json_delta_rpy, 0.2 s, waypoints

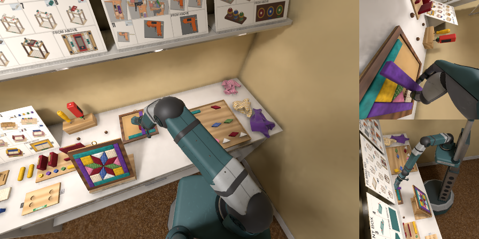R 504 524 81, 61 0 -79, -1 100 0, 12, tips 14 28 124, 16 65 126, 6 45 65. Base. Head 9 56. Camera 10 184 896, 55 9 -83, 15 -99 0

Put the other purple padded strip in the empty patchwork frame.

{"arm": {"position": {"x": -15.9, "y": 51.0, "z": -0.2}, "rotation": {"roll": 0.0, "pitch": 0.0, "yaw": 3.5}, "grip": 0.00, "thumb": {"thumb_x": 0.6, "thumb_y": 6.1, "thumb_z": -0.9}, "index": {"index_x": 0.9, "index_y": -7.9, "index_z": -2.0}, "middle": {"middle_x": 0.0, "middle_y": 0.0, "middle_z": -0.1}}, "head": {"pan": 0.1, "tilt": 0.0}}
